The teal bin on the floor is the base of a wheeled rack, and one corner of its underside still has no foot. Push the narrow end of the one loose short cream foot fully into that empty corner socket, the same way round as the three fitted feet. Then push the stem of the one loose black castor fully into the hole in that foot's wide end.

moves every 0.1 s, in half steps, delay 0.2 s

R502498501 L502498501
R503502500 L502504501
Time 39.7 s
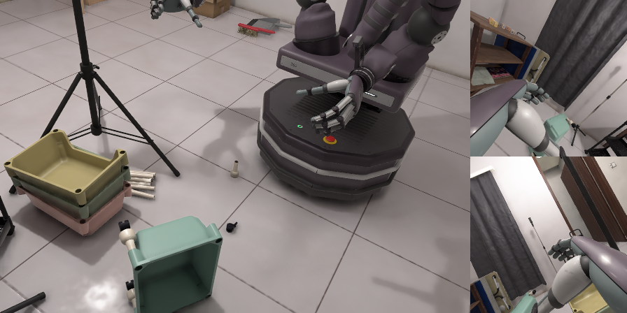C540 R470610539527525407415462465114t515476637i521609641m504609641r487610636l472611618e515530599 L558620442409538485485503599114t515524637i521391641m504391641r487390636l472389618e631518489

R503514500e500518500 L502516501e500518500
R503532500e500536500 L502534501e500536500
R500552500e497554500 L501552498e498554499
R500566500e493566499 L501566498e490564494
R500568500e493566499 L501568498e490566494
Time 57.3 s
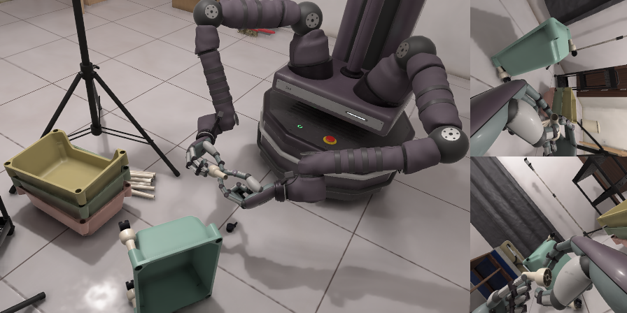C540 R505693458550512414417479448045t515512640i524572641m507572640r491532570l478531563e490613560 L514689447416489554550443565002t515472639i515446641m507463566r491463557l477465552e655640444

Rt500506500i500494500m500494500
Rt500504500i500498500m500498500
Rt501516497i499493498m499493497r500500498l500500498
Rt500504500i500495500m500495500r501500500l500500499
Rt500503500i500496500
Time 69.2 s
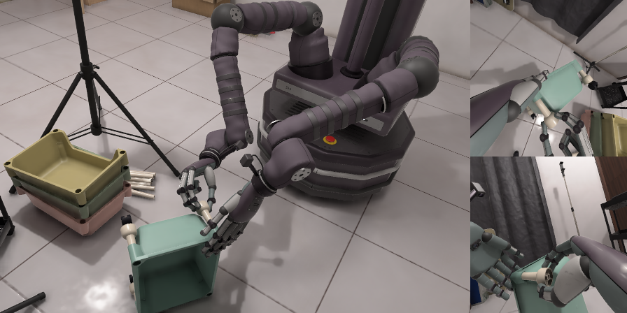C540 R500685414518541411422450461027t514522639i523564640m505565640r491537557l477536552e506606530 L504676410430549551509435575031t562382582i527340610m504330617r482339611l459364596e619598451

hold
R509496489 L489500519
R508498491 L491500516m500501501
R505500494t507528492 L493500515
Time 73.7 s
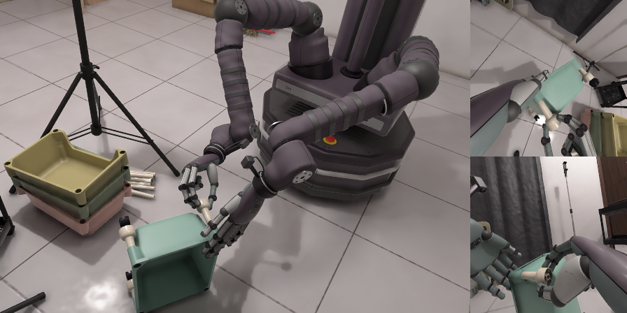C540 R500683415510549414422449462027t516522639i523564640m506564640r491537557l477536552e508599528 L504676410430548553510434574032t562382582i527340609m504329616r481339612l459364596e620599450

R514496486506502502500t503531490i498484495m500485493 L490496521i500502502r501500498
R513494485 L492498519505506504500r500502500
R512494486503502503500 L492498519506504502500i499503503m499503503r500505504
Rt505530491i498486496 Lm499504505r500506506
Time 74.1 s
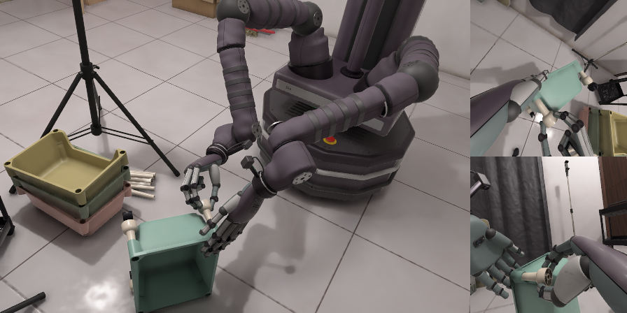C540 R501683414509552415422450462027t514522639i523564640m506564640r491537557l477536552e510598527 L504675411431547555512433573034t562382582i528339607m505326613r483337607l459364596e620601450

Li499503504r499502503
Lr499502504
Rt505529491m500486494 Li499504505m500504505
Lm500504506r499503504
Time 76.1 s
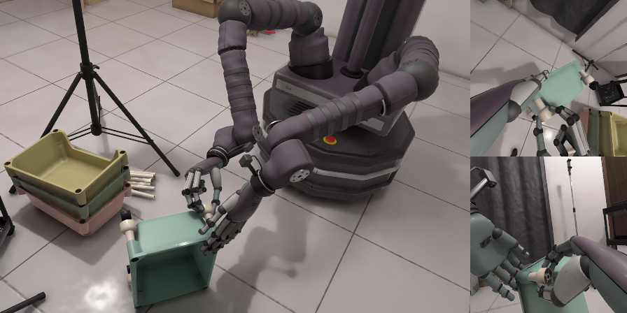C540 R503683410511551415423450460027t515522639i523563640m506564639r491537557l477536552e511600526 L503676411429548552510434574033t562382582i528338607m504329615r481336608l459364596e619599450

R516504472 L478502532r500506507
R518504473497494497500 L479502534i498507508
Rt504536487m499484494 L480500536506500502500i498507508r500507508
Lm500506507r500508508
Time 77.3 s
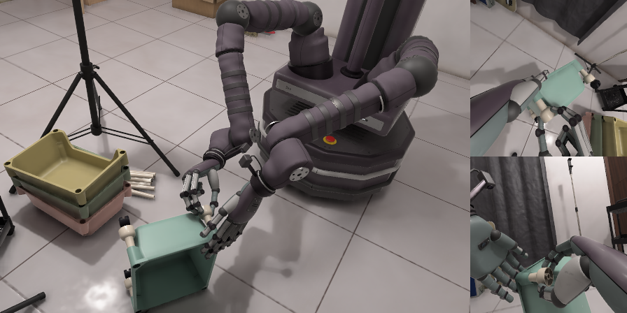C540 R502683409515549414424450459026t514523639i524564640m506565639r491537557l477536552e510602527 L503677409428550549507435576029t562382582i526344613m503331619r481344616l459364596e618598451

R500504503t504535488 L533468489502508501500m501501501r500499500
R500504503 L551446493504510501500m501497496r500498498
Rt503532489i497483494m499483493 L561426499i501495495m500494494r500495495
L562420508502506501500i501494494m500495494e569444490
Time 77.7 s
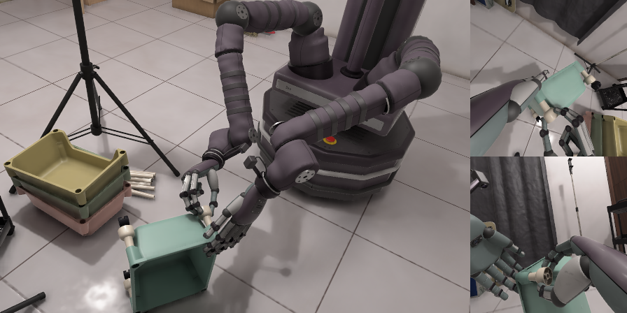C540 R502684409515548414424449459027t515523639i524565640m506565640r491537557l477536552e509602527 L507673408430549552509434575026t562382582i525347617m504335622r482344616l459364596e623597449

Rt503531490i497484495m500484494 L553424511i501494494r500496496e564444496
Rt503530490 L539448510
Rm500485494 L522468505i501499499
L510486503
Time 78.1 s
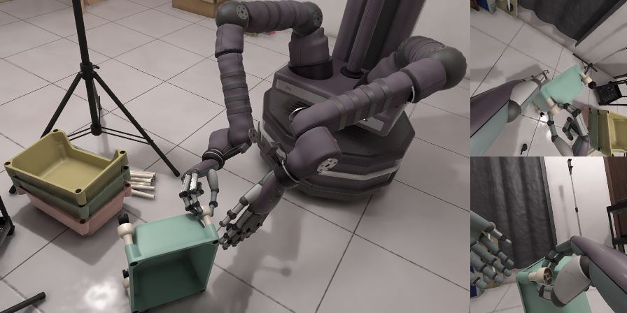C540 R502684409515548414424449459027t515523639i524565640m506565640r491537557l477536552e509602527 L516662409431548553511434574031t562382582i526341610m504330616r482339611l459364596e632588448

hold
Rt502529491
hold
hold
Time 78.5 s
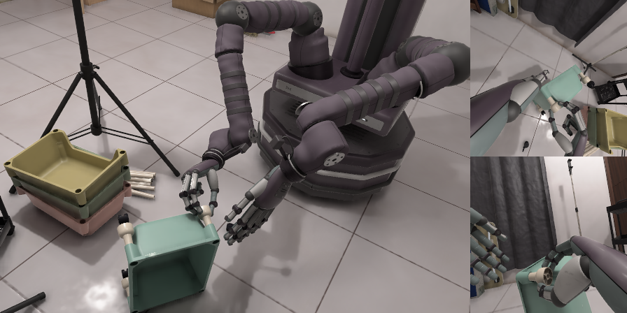C540 R502684409515548413424449459027t514523639i524565640m506565640r491537557l477536552e509602527 L517660409431548554512434574031t562382582i527341610m504330616r482339611l459364596e634587448

hold
hold
hold
hold
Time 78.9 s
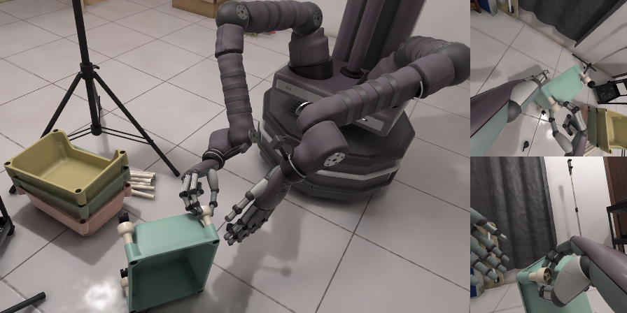C540 R502684409515548413424449459027t514523639i523565640m506565640r491537557l477536552e509602527 L517660409431548554512434574031t562382582i527341610m504330616r482339611l459364596e634587448

hold
hold
hold
hold
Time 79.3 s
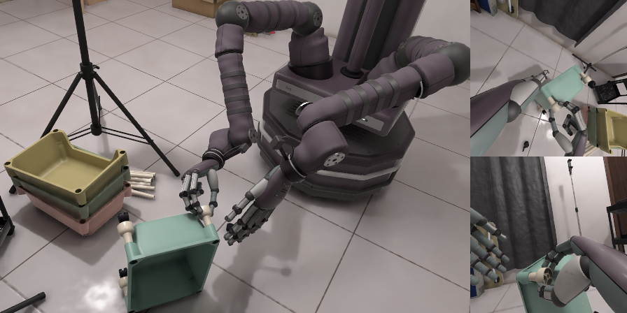C540 R502683409515548413424449459027t514523639i523564640m506565640r491537557l477536552e509602527 L517660409431548554512434574031t562382582i527341610m504330616r482339611l459364596e634587448

hold
hold
hold
hold
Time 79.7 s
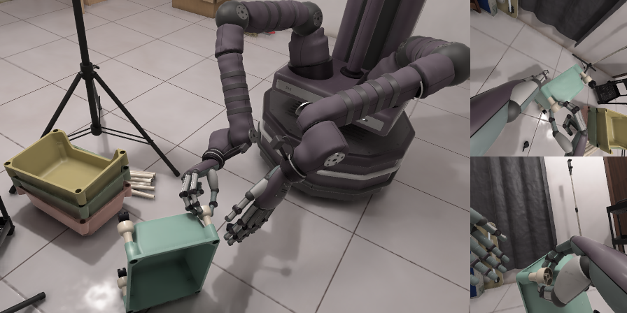C540 R502684409515548413424449459027t513523639i523564640m506565640r491537557l477536552e509602527 L517661409431548554512434574031t562382582i527341610m504330616r482339611l459364596e634587448

hold
hold
hold
hold
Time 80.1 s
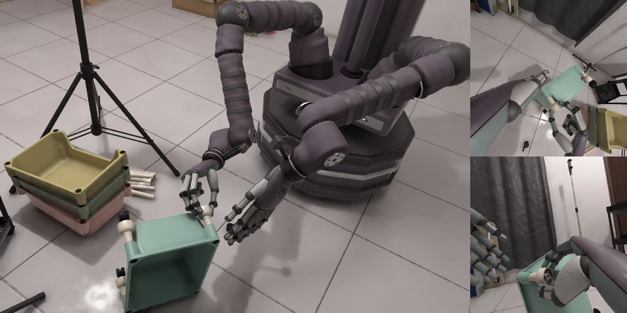C540 R502684409515548413424449459027t513523639i523564640m506565640r491537557l477536552e509602527 L517660409431548554512434574031t562382582i527341610m504330616r482339611l459364596e634587448

hold
hold
hold
hold
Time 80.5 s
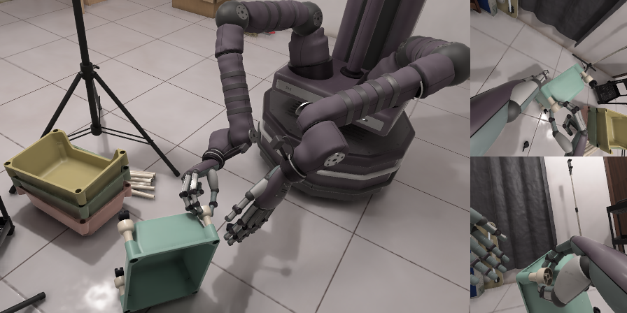C540 R502684409515548413424449459027t513523639i523564640m506565640r491537557l477536552e509602527 L517660409431548554512434574031t562382582i527341610m504330616r482339611l459364596e634587448

hold
hold
hold
hold
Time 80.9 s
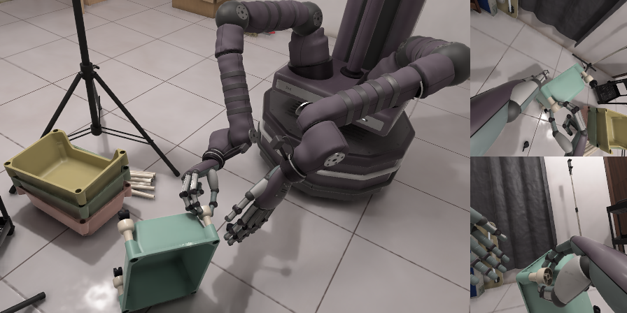C540 R502684409515548413424449459027t513523639i523564640m506565640r491537557l477536552e509602527 L517660409431548554512434574031t562382582i527341610m504330616r482339611l459364596e634587448

hold
hold
hold
hold
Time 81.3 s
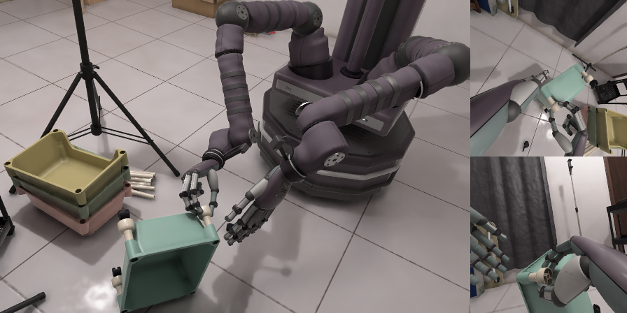C540 R502684409515548414424449459027t513523639i523564640m506565640r491537557l477536552e509602527 L517660409431548554512434574031t562382582i527341610m504330616r482339611l459364596e634587448

hold
hold
hold
hold
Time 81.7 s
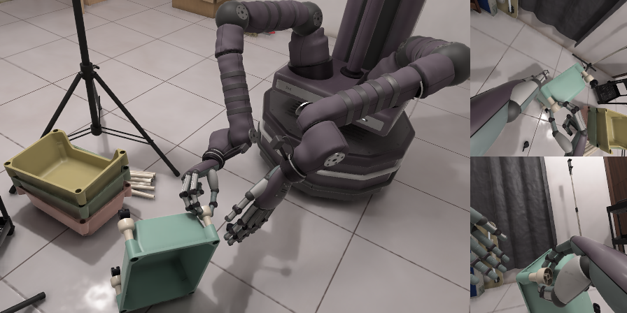C540 R502684409515548414424449459027t513523639i523564640m506565640r491537557l477536552e509602527 L517660409431548554512434574031t562382582i527341610m504330616r482339611l459364596e634587448

hold
hold
hold
hold
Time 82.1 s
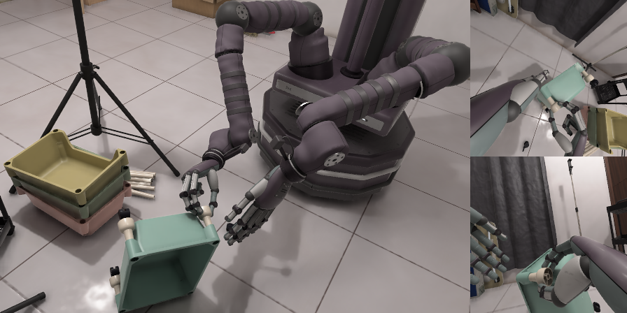C540 R502684409515548414424449459027t513523639i523564640m506565640r491537557l477536552e509602527 L517660409431548554512434574031t562382582i527341610m504330616r482339611l459364596e634587448

hold
hold
hold
hold
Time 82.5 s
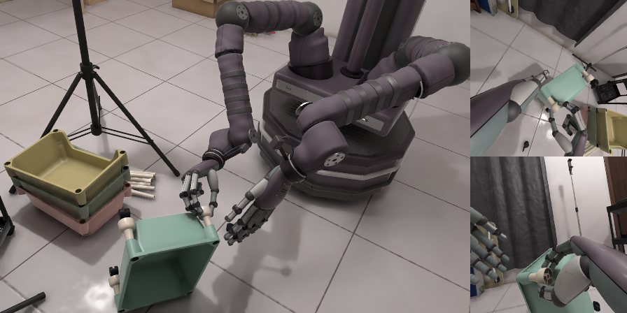C540 R502684409515548414424449459027t513523639i523564640m506565640r491537557l477536552e509602527 L517660409431548554512434574031t562382582i527341610m504330616r482339611l459364596e634587448

hold
Rt505529491i498485495
R503502505500498500500
R508502509499496502500
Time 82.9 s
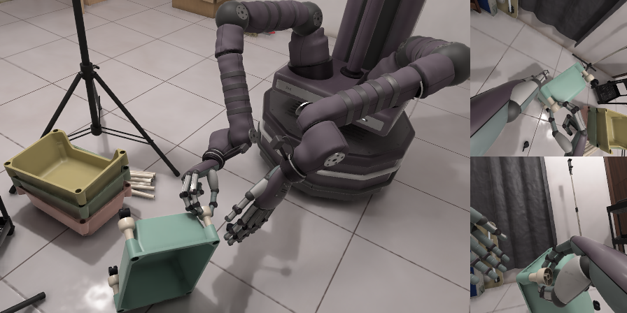C540 R502684409515548414424449459027t513523639i524564640m506565640r491537557l477536552e509602527 L517660409431548554512434574031t562382582i527341610m504330616r482339611l459364596e634587448

R505502512497490503500
R501502511496486502500
R492502512494482500500
R484502513494478498500
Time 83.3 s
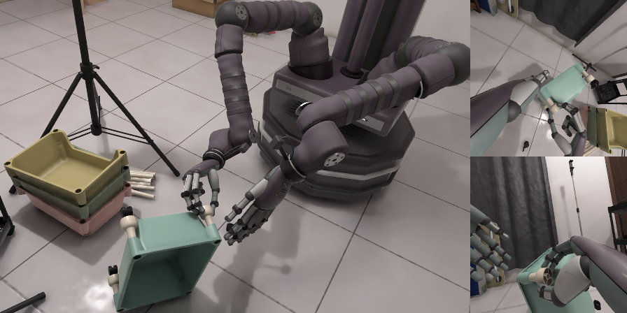C540 R502684411517547414427448457027t513522639i524564640m506565640r491537557l477536552e508603528 L517661409431548554512434574031t562382582i527341610m504330616r482339611l459364596e634587448

R478502513494478498500
R473504511495478496500
R474504509495484493500
R472504508496490492500
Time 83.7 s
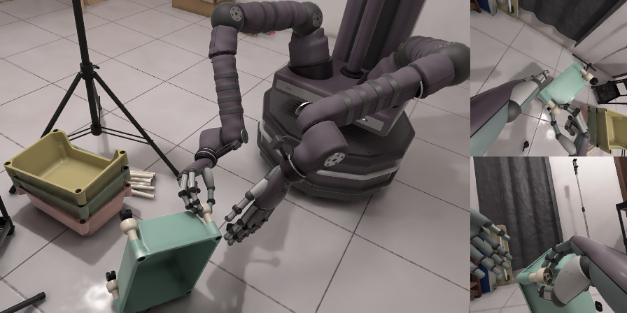C540 R500684412527544415431447451027t514522639i524564640m506564640r491537557l477536552e505606531 L517660409431548554512434574031t562382582i527341610m504330616r482339611l459364596e634587448

R481502507498498493500
R485500506498502493500
hold
hold
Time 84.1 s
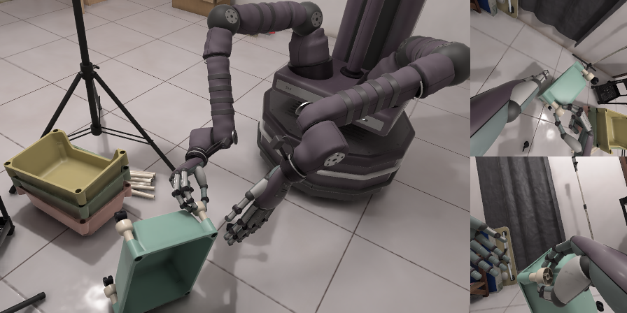C540 R497685414531542415431448449027t514522639i524564640m506564639r491537557l477536552e503608534 L517660409431548554512434574031t562382582i527341610m504330616r482339611l459364596e634587448

hold
hold
hold
hold
hold
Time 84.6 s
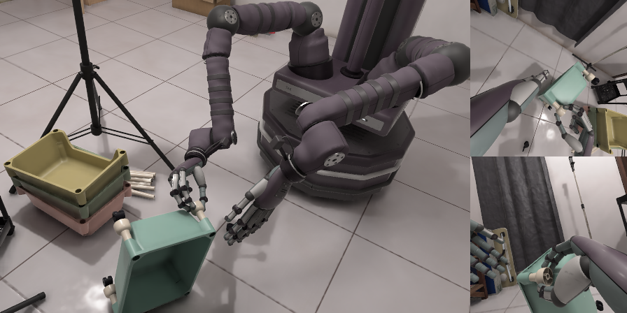C540 R496685414531541414430449450027t514522639i524564640m506564639r491537557l477536552e503608534 L517661409431548554512434574031t562382582i527341610m504330616r482339611l459364596e634587448

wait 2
R500494500
R500492500
R503488500498500499500
R504484498
R507482495494500498500
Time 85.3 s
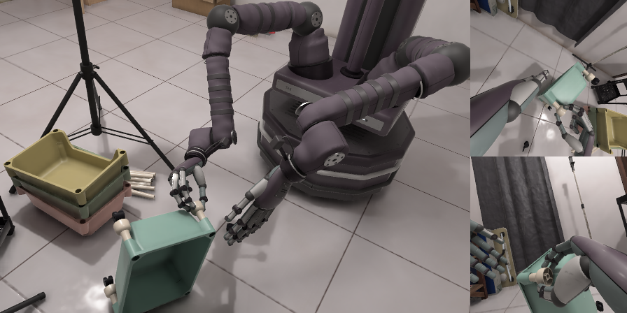C540 R496684414531541414430449450027t514522639i524564640m506564639r491537557l477536552e503608534 L517661409431548554512434574031t562382582i527341610m504330616r482339611l459364596e634587448

R509482492494502498500
R513488490494502495500t500531490i498484494
R516490487494502495500
R520494486495502493500
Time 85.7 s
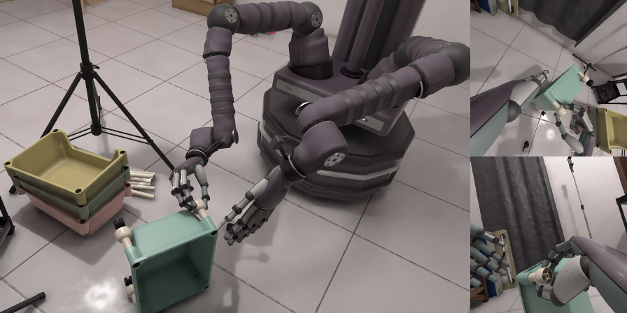C540 R497682413531538413429449452027t517522639i524564640m505563640r491537557l477536552e503608534 L517661409431548554512434574031t562382582i527341610m504330616r482339611l459364596e634587448

R520496486497502495500t499531490
R519498487500502494500
R515502489501502496500
R511504491502500494500
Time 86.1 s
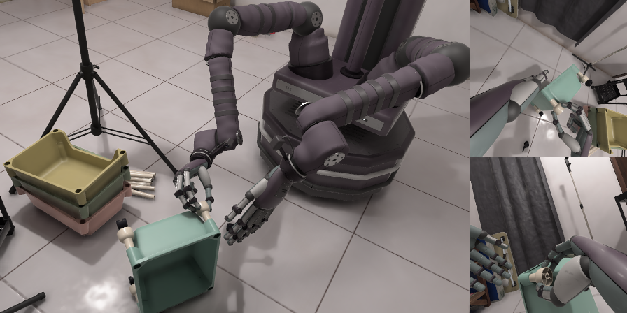C540 R500682410532536412426451453027t516522639i524564640m505564640r491537557l477536552e504609532 L517660409431548554512434574031t562382582i527341610m504330616r482339611l459364596e634587448

R508506494502500494500
R504508495504500493500t499530490i497485494
R503510497504500493500
R500510500504500493500
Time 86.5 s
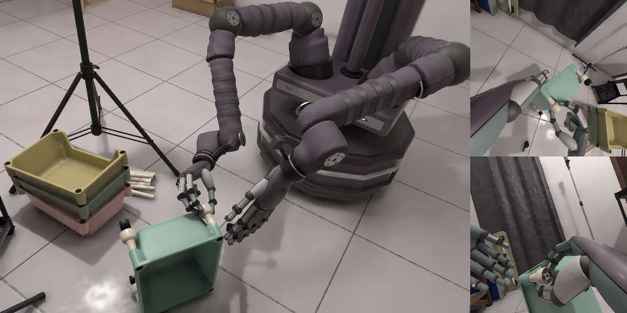C540 R502682409533536413425454453027t516522639i524564640m506563639r491537557l477536552e505609531 L517660409431548554512434574031t562382582i527341610m504330616r482339611l459364596e634587448

R499512502505500494500t499532490i498484494
Rt500533489
hold
R497510500
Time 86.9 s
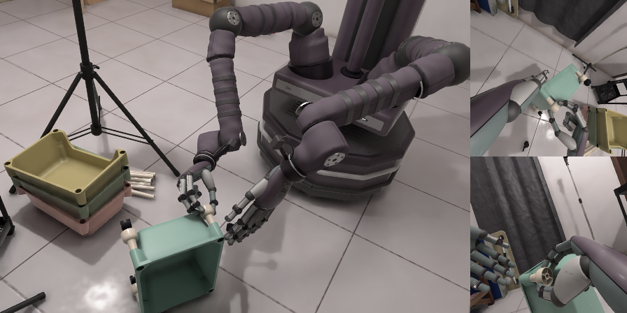C540 R502683409534536413423457452026t515522639i525563640m506563639r491537557l477536552e505609531 L517660409431548554512434574031t562382582i527341610m504330616r482339611l459364596e634587448

hold
Rt499532489
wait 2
R498508506503500497500t499532490m500488496
R499506510
R501506517
R502508520503500497500
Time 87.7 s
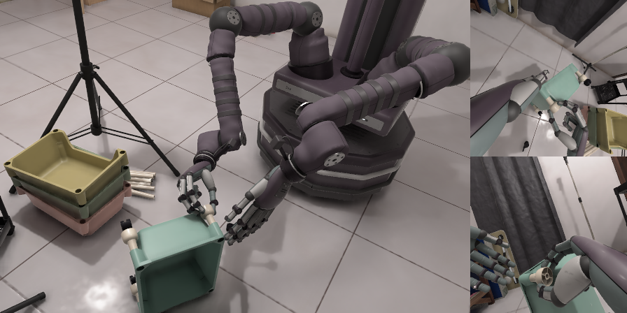C540 R502683409534536413423458452027t515522639i525563640m506563639r491537557l477536552e505608531 L517661409431548554512434574031t562382582i527341610m504330616r482339611l459364596e634587448

R503508518503500497500t500531490i497486495
R504508517503500497500
R502504513
Rt502530491
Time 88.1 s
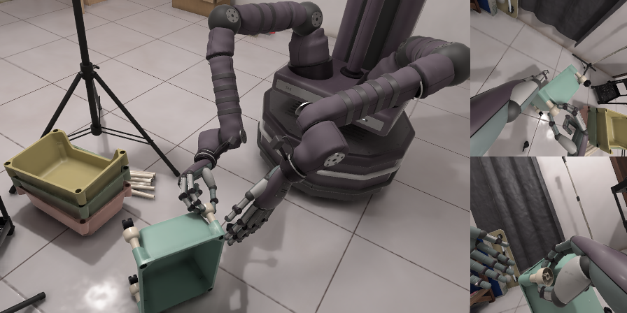C540 R503684412534537414422460452027t512522639i524563640m506564639r491537557l477536552e504608533 L517660409431548554512434574031t562382582i527341610m504330616r482339611l459364596e634587448

hold
hold
hold
Rt504529491 Lt504502501i499502502m500501502
Lt523523514i495513512m499529521r501511510l500502502
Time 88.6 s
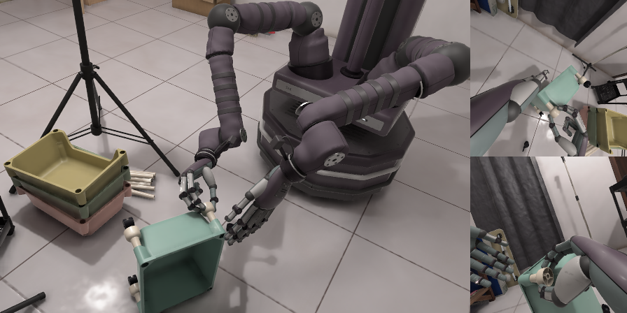C540 R503684413534537414422460452027t512522639i524563640m506564639r491537557l477536552e503607533 L517660409431548554512434574031t562382582i527341610m504330616r482339611l459364596e634587448

Lt526559536i491530523m499587527r503557528l502523517
Lt500595552i490541525m501625486r507612506l510578517
Lt447612545i493536518m503599447r508612457l517599480
Lt430588521m503548439r506569437l516574450
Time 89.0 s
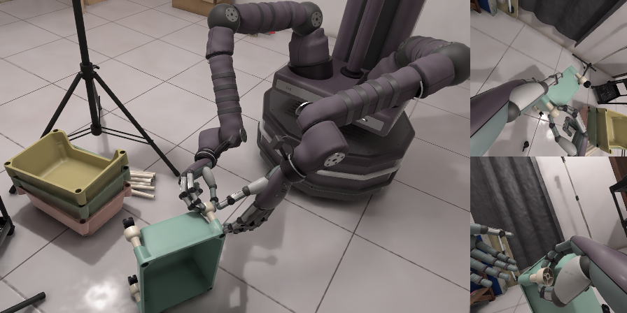C540 R503684413534537414422460452027t512522639i524563640m506564639r491537557l477536552e503607533 L517660409431548554512434574027t587435617i518369632m503418642r485400639l461394615e634587448

Lt447548503l509528451
Lt478520495m500501490r501502486
Lt493507497m500500497r501500493l501500494
Rt505530491 Lr500499494
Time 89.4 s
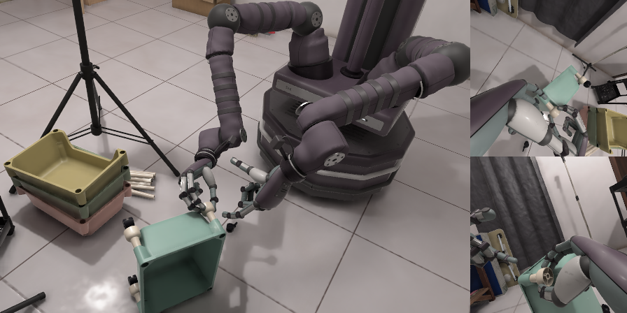C540 R503684413534537414422460452027t512522639i524563640m506565639r491537557l477536552e503607533 L517660409431548554512434574078t518521639i515390640m506465581r491469576l477469565e634587448

R500498500
Ll500500499
hold
hold
Rt504524493i497488496m500489496 L503504518499500510500t500492502i500505500
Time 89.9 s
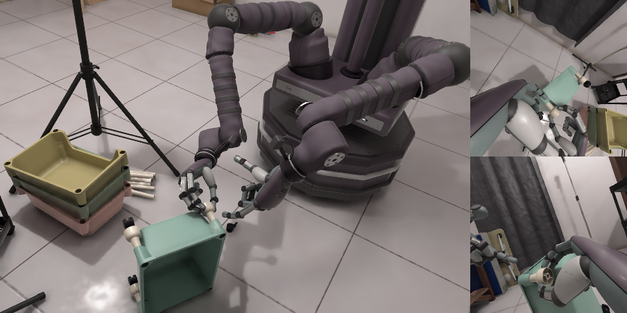C540 R503684413534537414422460452027t512522639i524563640m506564639r491537557l477536552e503607533 L517660409431548554512434574082t516525637i515390640m506465580r491468570l478468563e634587448

R500498503t502510498i499495499m500496499 L506512542498500521500t500481503i500513500
R494494516t500499500i500501500m500501500 L513522571497498537500i500512500
R487490537t500497500i500503500m500503500 L517532598495494549500t500488501i500512500
R478482563499498502500t500495500i500505500m500504500 L523540619495488556500t500494500i500512500
R473476585498496506500t502489500i500510500m500510501r500497505l501498504 L526550630492480559500t500494500i500512500e502476510
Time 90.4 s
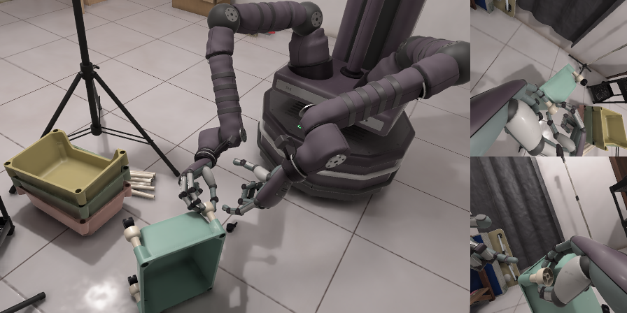C540 R503684414534537414422460452030t512520639i524565640m506566640r491537557l477536552e503606535 L517662415426541553519437575058t516507640i515402641m506465580r491468570l478469562e640585448

R478480607494488513500t503489500i500506501r500498506l501497507 L529560630489468553500t500491499i500512500
R484486620492482522500t503494500i500503500m500502500r500498506l501497507 L530570622484456544500t500488500i500512500
R494492628488476527500t501500500m500498500r500499507l500499506 L529582608481444526500t500489500i500512500
R498494632487474531500r500498506l500499504 L529590593480438512500t500492500i500512500
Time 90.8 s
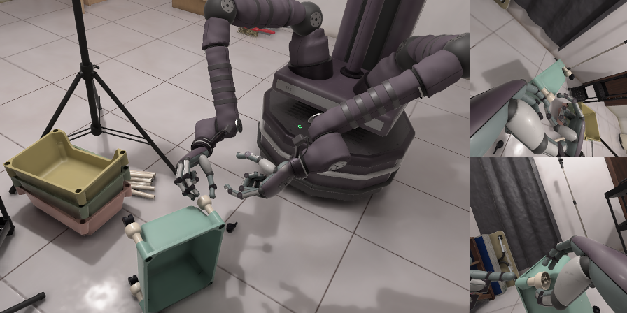C540 R499681427535537414425456450050t514509640i524573641m506575640r491535562l478533557e498601545 L520669435412518543529447580042t516498640i515417641m506465580r491468570l478469562e637581450

R500496633486474532500t500502500r500498505 L525594579481434494500t500495500i500512500
R500496633486474532500 L523596569485434484500t500496500i500505500
R500494626485474530500 L518594562489434473500t500496500i500505500
R501494613487476528500 L515594560493436465500t500494500
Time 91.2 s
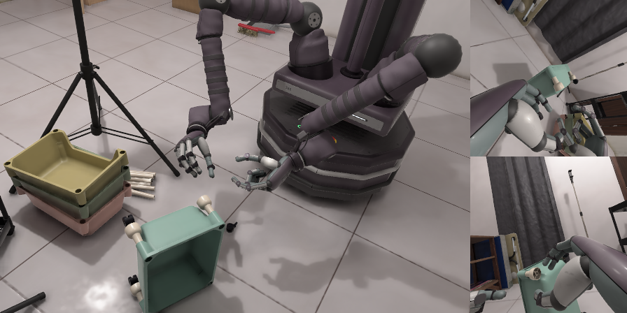C540 R498680447540538417440442445047t515511640i524573640m506573640r491532569l478532562e493598556 L523683447402515512504457590024t515488640i515433641m506465580r491468570l478469562e620588453

R500496592489480522500 L512592557497440461500t500501500i500505499
R501496569491484516500 L512590557501444456500t500487498i501516495m500500497r500500497l500499498
R501498543 L513588556505446454500t500496499i500504499m500500499r501500500l500499500
R502498523 L510586556507450451500t501486497i501509497m500500498r500500498l500500498
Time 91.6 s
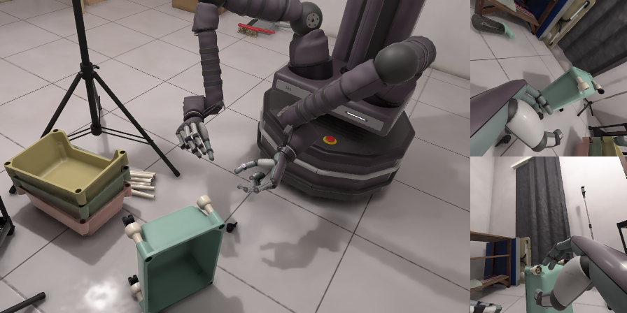C540 R498680464544539419456431443047t515511640i524573640m506573640r491532570l478532562e491597565 L527698454408532479468464587018t515484640i515437640m506465580r491468570l478468562e603599461

L510584556510452448500t499504501i499490503m500500502r500500502l500501501
R500498503 L509582557514456446500
L510578559514458444500
L512576557515460445500
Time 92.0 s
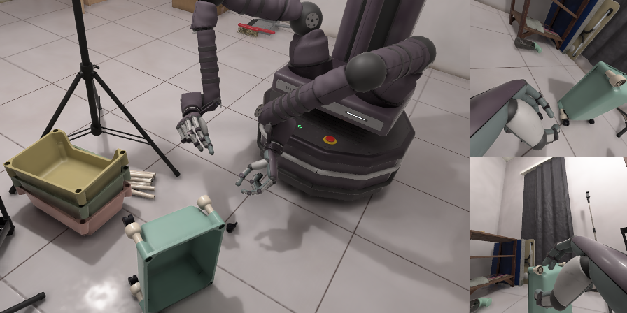C540 R499680468545539420460429443047t515511640i524573640m506573640r491532570l478532562e491596566 L530713462428555458437474574008t515476639i516441639m506465579r491468569l478468561e592610468

L510584553514464446500
L508594543513468451500
L502602525510478464500
L498602506505488478500
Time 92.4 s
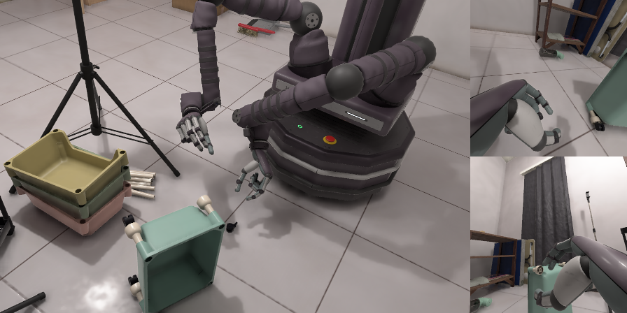C540 R499680468545539420460429443047t515511640i524573640m506573640r491532570l478532562e491597566 L533727470457575450418491557015t515481640i515436641m506465580r491468570l478469562e584624477

L495590493
L495570490
L495544493
hold
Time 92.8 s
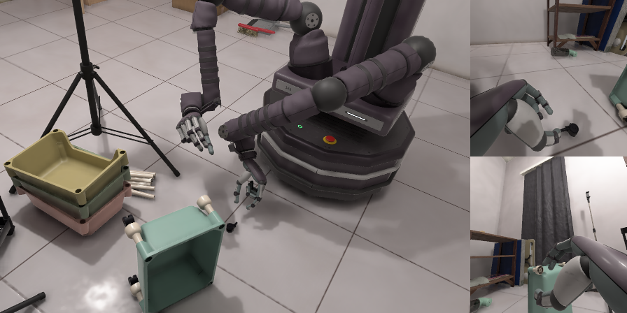C540 R499680468545539420460429443047t515511640i524573640m506573640r491532570l478532562e491596566 L533742471471582450413500550016t515481640i515436641m506465580r491468570l478469562e582637485

hold
hold
hold
L496512492t500494500i500505500
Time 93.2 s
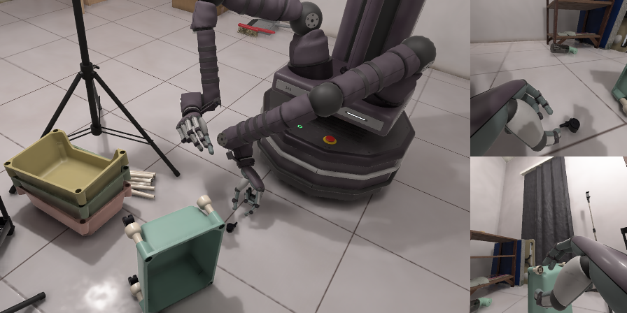C540 R499680468545539420460429443047t515511640i524573640m506573640r491532570l478532562e491597566 L533747470471582450414500550016t515481640i515436641m506465580r491468570l478469562e582639486

L491526482500502500500
L488542474t500494500i500505500
L486546470500504500500t500496499i500504499
L486544473t501489497i501511496m500500497r500500497l500499498
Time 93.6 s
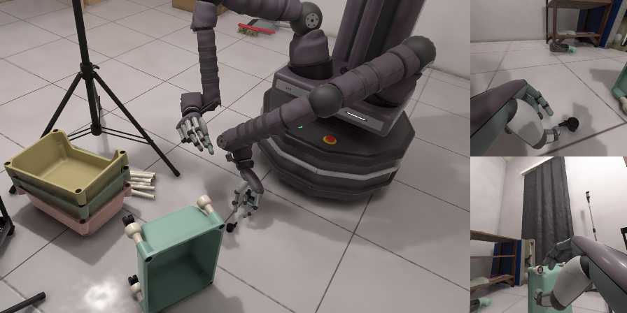C540 R499680468545539420460429443047t515511640i524573640m506573640r491532570l478532562e491597566 L532750468471582450414500551008t515475640i515440641m506465580r491468570l478469562e582642488

L488536477t500497499i500504499m500500499r500500499l500499500
L492524485t501493499i501508498m500500497r500500497l500499498
L496512492t500506502i499495502m500500502r500500502l500500502
hold
